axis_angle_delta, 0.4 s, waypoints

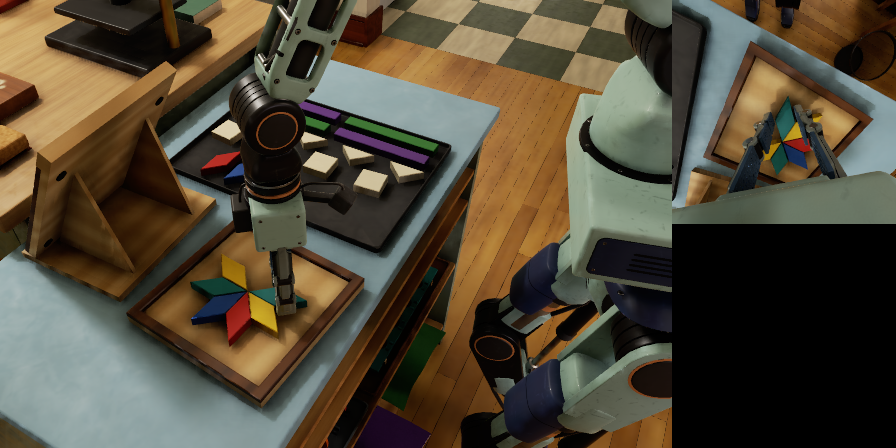R 448 170 45, 0 0 -100, -42 91 0, 37. Base. Camera 253 678 689, 17 -70 -70, -97 -23 0

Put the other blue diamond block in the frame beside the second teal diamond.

position: 0.1 -0.1 1.1; rotation: 0.06 -0.34 0.94 0.2; gripper: 3.7
